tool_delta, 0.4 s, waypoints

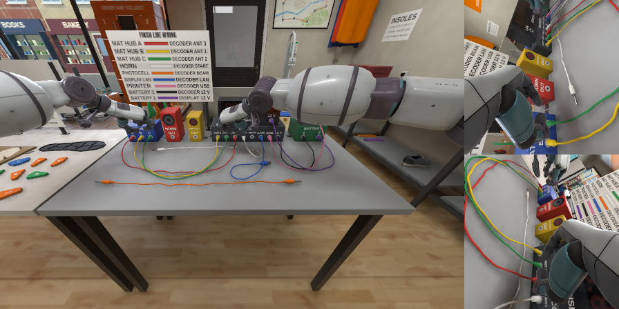R 5 298 636, 10 86 50, -94 -9 33, 8, tips 24 38 133, 26 79 135, 8 54 93. L -414 296 656, -14 87 48, -91 9 -41, 6, tips 24 -39 133, 26 -77 135, 9 -54 93. Base. Head 0 33. Camera 398, 0 55 84, 100 0 0

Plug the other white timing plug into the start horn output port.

R519432478522501543501t500501500i500500500m500500500 L526494485477499453499t500500500i500500500m500500500 B500500500
